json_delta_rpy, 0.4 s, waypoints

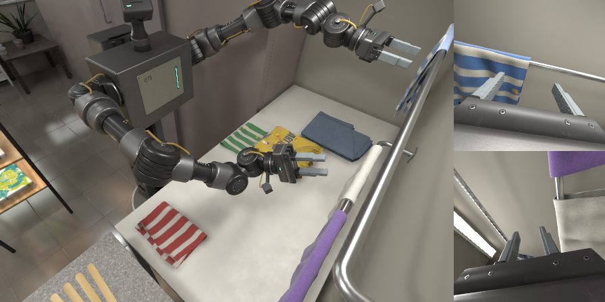R 795 -58 1180, 89 17 42, 41 8 -91, 40. L 856 245 1386, 100 -7 -6, -7 -100 0, 99. Base. Camera 821 -550 1649, -39 58 -72, 81 59 4

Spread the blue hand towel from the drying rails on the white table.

{"right": {"position": {"x": 0.7, "y": -0.3, "z": 2.8}, "rotation": {"roll": 0.0, "pitch": -0.4, "yaw": 0.0}}, "left": {"position": {"x": 2.8, "y": 4.0, "z": 5.2}, "rotation": {"roll": 0.0, "pitch": -1.4, "yaw": 0.0}}}
